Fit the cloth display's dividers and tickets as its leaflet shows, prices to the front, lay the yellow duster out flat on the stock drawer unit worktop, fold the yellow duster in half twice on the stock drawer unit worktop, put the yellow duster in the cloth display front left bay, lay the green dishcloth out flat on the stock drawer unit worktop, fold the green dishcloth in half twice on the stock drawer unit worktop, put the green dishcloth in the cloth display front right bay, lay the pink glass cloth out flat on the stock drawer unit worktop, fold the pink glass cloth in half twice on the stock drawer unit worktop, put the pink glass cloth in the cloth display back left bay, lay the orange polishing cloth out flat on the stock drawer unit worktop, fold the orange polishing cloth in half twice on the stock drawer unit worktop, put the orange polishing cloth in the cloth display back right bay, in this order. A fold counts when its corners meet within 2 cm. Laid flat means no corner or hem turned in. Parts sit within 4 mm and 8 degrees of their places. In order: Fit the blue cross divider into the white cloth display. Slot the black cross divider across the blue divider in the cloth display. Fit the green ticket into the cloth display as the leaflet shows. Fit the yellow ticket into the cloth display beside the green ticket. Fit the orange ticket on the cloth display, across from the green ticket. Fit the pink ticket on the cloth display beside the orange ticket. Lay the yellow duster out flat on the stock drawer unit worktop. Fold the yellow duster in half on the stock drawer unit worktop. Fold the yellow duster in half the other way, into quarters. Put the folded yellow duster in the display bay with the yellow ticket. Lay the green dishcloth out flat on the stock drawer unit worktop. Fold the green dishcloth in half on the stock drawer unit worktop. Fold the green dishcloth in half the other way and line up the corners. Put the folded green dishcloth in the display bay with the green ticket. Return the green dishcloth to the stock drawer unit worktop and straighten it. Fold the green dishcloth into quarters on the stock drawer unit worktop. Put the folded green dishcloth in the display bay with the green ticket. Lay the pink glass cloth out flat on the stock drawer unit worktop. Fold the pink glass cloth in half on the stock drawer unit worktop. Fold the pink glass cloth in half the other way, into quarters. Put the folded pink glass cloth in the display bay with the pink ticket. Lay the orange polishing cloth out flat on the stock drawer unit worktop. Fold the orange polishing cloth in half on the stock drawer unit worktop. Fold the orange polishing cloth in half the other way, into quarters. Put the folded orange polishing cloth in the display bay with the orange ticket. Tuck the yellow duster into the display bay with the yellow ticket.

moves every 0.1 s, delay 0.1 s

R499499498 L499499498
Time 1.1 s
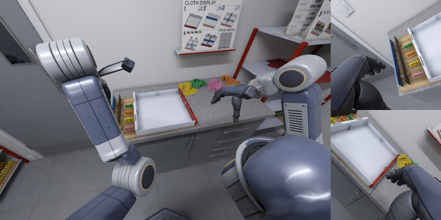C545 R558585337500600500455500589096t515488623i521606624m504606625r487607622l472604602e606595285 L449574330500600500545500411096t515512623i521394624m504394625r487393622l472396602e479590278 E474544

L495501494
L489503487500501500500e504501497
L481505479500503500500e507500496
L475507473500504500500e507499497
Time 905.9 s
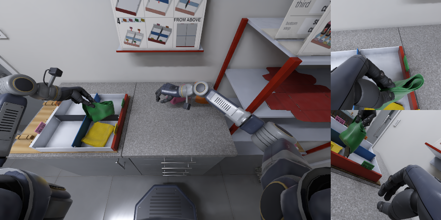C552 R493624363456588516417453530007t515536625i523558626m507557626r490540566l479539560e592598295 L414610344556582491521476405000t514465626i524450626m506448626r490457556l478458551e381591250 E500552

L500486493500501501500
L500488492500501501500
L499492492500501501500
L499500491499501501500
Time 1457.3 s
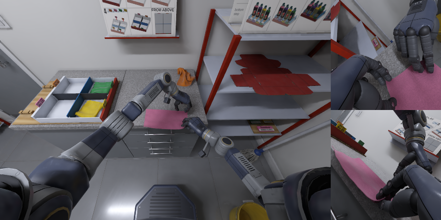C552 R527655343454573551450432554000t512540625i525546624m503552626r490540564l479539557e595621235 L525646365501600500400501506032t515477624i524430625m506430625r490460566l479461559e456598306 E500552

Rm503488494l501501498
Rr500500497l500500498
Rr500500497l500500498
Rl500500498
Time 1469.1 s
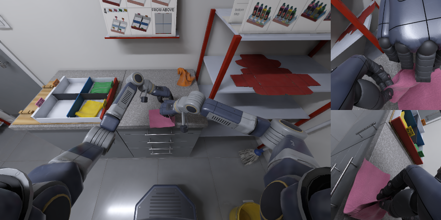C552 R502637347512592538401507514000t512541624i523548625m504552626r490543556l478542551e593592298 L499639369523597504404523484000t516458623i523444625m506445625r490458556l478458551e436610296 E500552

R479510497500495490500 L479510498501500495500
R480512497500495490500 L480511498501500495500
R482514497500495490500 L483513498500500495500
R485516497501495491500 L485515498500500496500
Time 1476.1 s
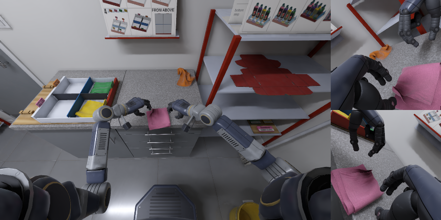C552 R513636350476593527435464567031t515524624i524569625m506570625r490540566l479539560e598615267 L472637354530590532439544434030t515476624i524430626m506430625r490460566l479461559e439633252 E500552

R504500501500503503500
L499500499500499500500
hold
hold
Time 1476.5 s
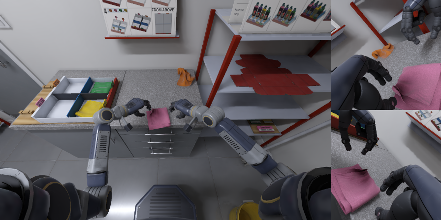C552 R514636350474593528438462568031t515524624i524569625m506570625r490540566l479539560e598616265 L472637354530590533440544433030t515476624i524430626m506430625r490460566l479461559e440633251 E500552

hold
hold
R499500499501499501500t500502500 L501499501499503502500t500501500
R498502501501497502500t500508499i500497500m500497500r500501498l500500498 L501499504498505503500t500502500i500498500m500498500
R497503503502496502500t500501500i500501500m500500501r500501500l501500500 L501499506496507504500
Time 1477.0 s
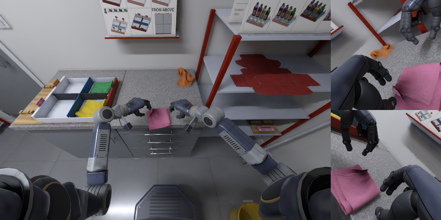C552 R513637351472592528437461567028t515527624i524569625m506569625r490540566l479539559e598615266 L472637355529591530437542435031t515476624i524430626m506430625r490460566l479461559e438632254 E500552

R496504504503495503500t500505499i500498500m500497499r500500499l500500499 L502499507495510505500t500502500i500498500m500498500
R495504504504494504500t500500501m500497500r500500501l500500501 L502499508496511506500
R495504504504495504500t500502500i500497500m500495500 L502499507496510506500t500502500i500498500m500498500
R496503503504495504500t500502501i500497501r500500501 L502499507496510506500
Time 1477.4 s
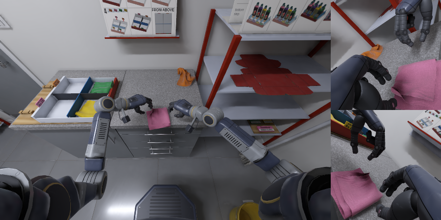C552 R511639353466589530434454560022t515529624i524567625m506566625r490541566l479539559e601612268 L473637358524595520424531443035t515478624i524428626m507428625r490460566l479461559e432628266 E500552

R496503503504495504500t500504500i500497500m500495500 L502498508496511506500t500503500i500498500m500498500
R495504504504495504500i500495500m500496500 L501499508495510506500
R494505504503494504500i500498500m500499500e502492510 L502500507496510506500t500503500i500498500m500498500
R495506506503495504500t500508498i499495499m500497499r500500498l500500499e495501506 L504503506497510506500m500498500
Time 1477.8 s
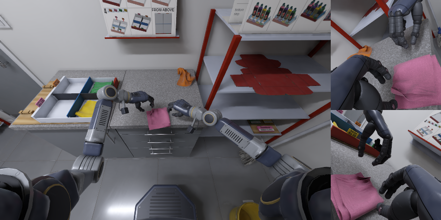C552 R509641355458585531432447551014t515533624i524562625m506561625r490540566l479539560e603608271 L473637361518598510414520454040t515481624i524426626m507426625r490460566l479461559e428622277 E500552

R493506507503495505500t500501500i500499500m500499500r500499500l501500500e486513500 L505505505497510507500t500502500i500497500m500497500
R492506506503494505500t500505499i500497499m500497499r500500499l500500499e479520498 L505506504497510507500
R492506506504494505500t500499501i500499501m500498501r500500501l500500501e477521497 L505505504498510507500t501502500i500497500m500498500
R492506506504495505500t500501500i500499500m500499500 L505506505498510508500
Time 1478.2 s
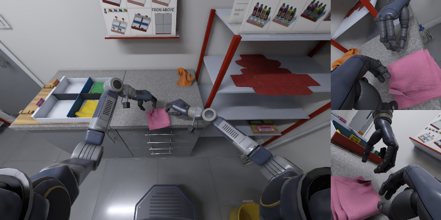C552 R505644358449580531433440543007t515537624i524559625m506559625r490540565l479539559e595615271 L475640363508600503406509467045t515483624i524423626m507423626r490460566l479461559e428616286 E500552

R493506506503495505500t501507498i499497499m500496499r500500498l500500498 L505506505498510508500t500503500i500498500m500498500
R494506506503495504500t499500500i500499500m500499500r500500501l501500500 L505507504498509507500t500502500
R494507505503495504500t500506498i500497499m500497499r500500499l500500499 L505508504498508506500
R496508502t499496502i501500501m500501501r500500501l500500501 L503512502499505503500
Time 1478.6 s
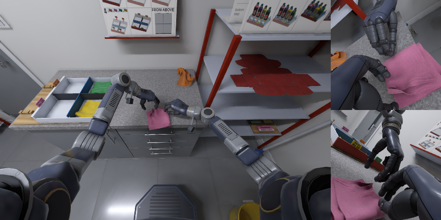C552 R502646361441575530434434535002t515540623i523558625m506556625r490540566l479539559e587620271 L477643366497600499402497481049t515485624i524421626m507421626r490460566l479461559e430610294 E500552

R498510500501499501500t500502500i500499500m500498500 L500516500
R499510499t501509497i499496499m500495498r500501498l500501498 L499519498
R500509498t500498500i500499500m500501500r500500501l500500501 L500518499
R501507499t500494502r500500501 L500514499
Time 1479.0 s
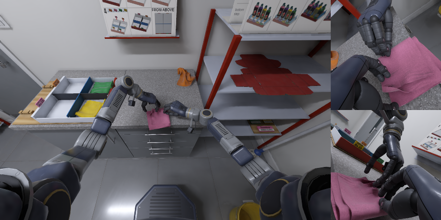C552 R502651362440574531434433534000t516544622i523555625m506554624r490541565l478540558e584622271 L477651366497600499402497482050t515485624i524421626m507421626r490460566l479461559e431611293 E500552

R500506499i501502501l500500501 L500509499
Rt500497501 L500504499
hold
Rt500499500
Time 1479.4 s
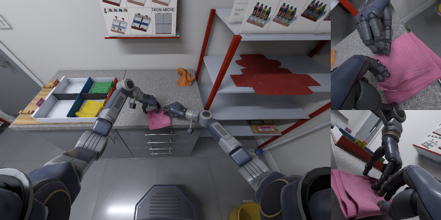C552 R502653362440574531434433534005t515537624i524557625m506557625r490540566l478539559e583622271 L477654366497600499402497482050t515485624i524421626m507421626r490460566l479461559e431612293 E500552

hold
Rt499498500
hold
R500500499
R500501499
Rt500499501
R500501499
R500501499
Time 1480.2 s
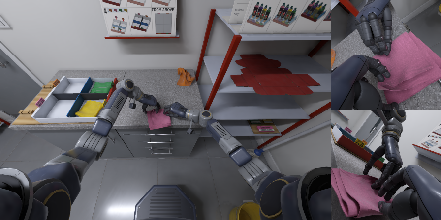C552 R502653362440574531434433534006t515536624i524557625m506557625r490540566l478539559e583622271 L477654366497600499402497482050t515485624i524421626m507421626r490460566l479461559e431612293 E500552

hold
hold
R500501499
hold
hold
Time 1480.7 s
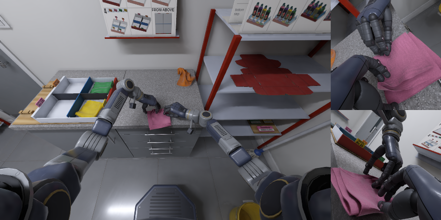C552 R502654362440574531434433534005t515537625i524557625m506557625r490540566l478539559e583622271 L477654366497600499402497482050t515485624i524421626m507421626r490460566l479461559e431612293 E500552

hold
L498499498
L496499498
R499501499t501498500 L494500498
L493500499
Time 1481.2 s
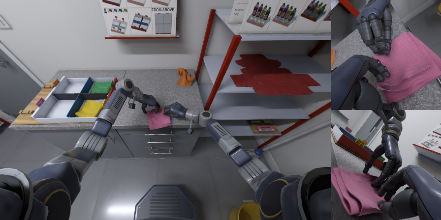C552 R502654362440574531434433534004t515538624i524557625m506557625r490540566l478539559e583622271 L476654366497600499402497482050t515485624i524421626m507421626r490460566l479461559e430612292 E500552

L492500499
L492499498
Rt500497501 L492499497
R500501498t500496501 L492500498
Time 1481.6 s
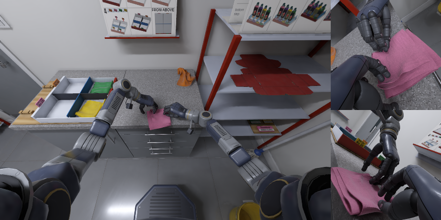C552 R502654362440574531434433534004t515538624i524557625m506557625r490540566l478539559e583622271 L472654365497600499402497482050t515485624i524421626m507421626r490460566l479461559e429613291 E500552

L492500498
L493500497
Rt500495501 L493500497
L493501497
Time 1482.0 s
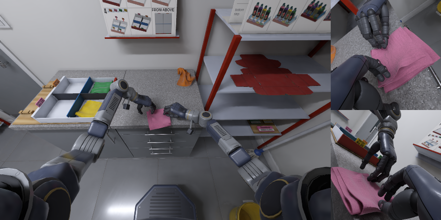C552 R502654362440574531434433534003t515539624i524557625m506557625r490540566l478539559e583623271 L469654365497600499402497482050t515485624i524421626m507420626r490460566l479461559e428613290 E500552

Rt500494501 L494500498
L495500498
Rt500494502 L497500499
R500501499
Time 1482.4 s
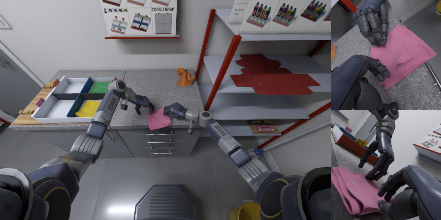C552 R502654362440574531434433534004t515538624i524557625m506557625r490540566l478539559e583623271 L467654364497600499402497482050t515485624i524420626m507420626r490460566l479461559e427613290 E500552

hold
Rt501493502 Lm499501499
Li499502499
hold
Rt500492502
L499500499
Lm501499501
R500501499t500491502 Li500500501
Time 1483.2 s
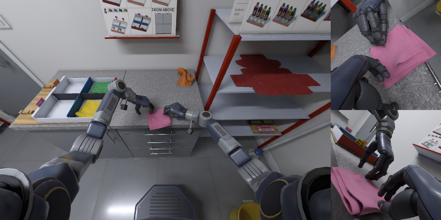C552 R502654362440574531434433534004t515538624i524557625m506557625r490540566l478539559e583623271 L467654364497600499402497482050t515486624i523421625m506421625r490460566l479461559e427613290 E500552

hold
Li501500501
R500501499
L500501499
Rt500491502
R500501499 Lm499501500
Rt500491502 L500501499
Li500499499
R500501499t501490502
L500502499
Lm500500499
R500501499 L500501499500500501500
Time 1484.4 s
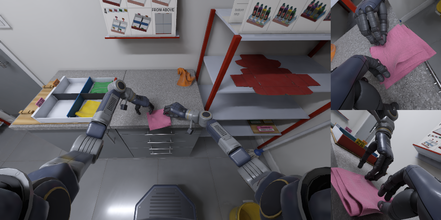C552 R502654362440574531434433534005t515537625i524557625m506557625r490540566l478539559e583622271 L467655365497600499402497482050t515486624i524421625m506421625r490460566l479461559e427613290 E500552

Rt500491501
hold
Li500499501m500500501
hold
Rt500492502 Lm501500501
hold
Rt500493502
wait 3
R500495499t500493502 L500496499
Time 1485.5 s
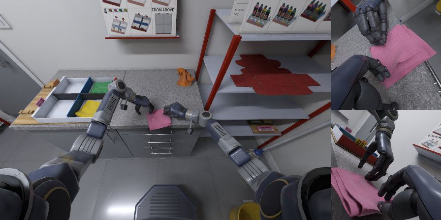C552 R502654362440574531434433534006t515536624i524557625m506557625r490540566l478539559e583622271 L467654365497600499402497482050t515486624i524421626m507421625r490460566l479461559e427613290 E500552

R500490499 L500491499
R501485499500501499500 L501485499501499500500m499500500
R502482497t500502500 L501482497502496499500t500499500i500501500m499501500
R504484495499502498500t500506499 L500484495502493496500t500494499i500503499m500503499
